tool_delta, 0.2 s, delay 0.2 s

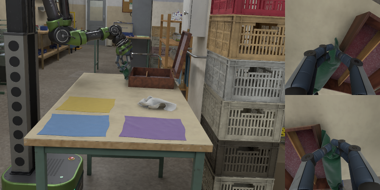R -114 328 1970, 0 100 0, -100 0 6, 0, tips 0 -8 144, 12 5 147, -12 7 147. L -105 327 2178, 0 100 0, 96 0 28, 0, tips 0 9 146, 12 -6 147, -12 -6 147. Base. Camera 1286, 1 25 97, 100 -5 0

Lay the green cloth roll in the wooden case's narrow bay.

R493461503500499500500t500517491i500485493m500485493 L492537502499499499500t500479489i500516492m500517492 B500500500
